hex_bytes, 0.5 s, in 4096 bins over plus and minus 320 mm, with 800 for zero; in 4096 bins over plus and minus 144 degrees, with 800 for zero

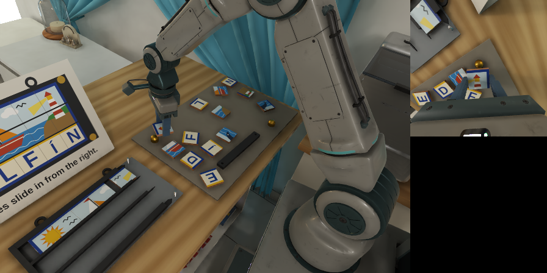R -74 561 612, 0 100 1, -41 -1 91, 49. Camera 626, 6 70 72, 100 -9 0

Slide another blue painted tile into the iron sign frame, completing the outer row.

8D571C83A8047FEA78A56
